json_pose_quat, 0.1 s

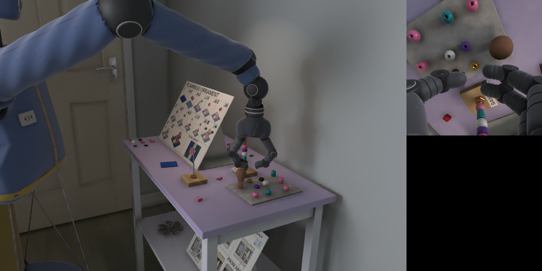R 889 -14 63, -1 0 -100, -100 -2 1, 20, tips 0 -22 158, 15 21 160, -15 21 160. Base. Camera 821 -1088 508, -8 95 -30, 100 9 0
{"arm": {"position": [0.889, -0.014, 0.063], "rotation": [0.004, 0.715, -0.700, -0.003], "gripper": 0.020, "thumb": [0.000, -0.022, 0.158], "index": [0.015, 0.021, 0.160], "middle": [-0.015, 0.021, 0.160]}, "base": [0.000, 0.000, 0.000]}

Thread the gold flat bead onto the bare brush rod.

{"arm": {"position": [0.888, -0.014, 0.045], "rotation": [0.003, 0.715, -0.699, -0.002], "gripper": 0.021}}
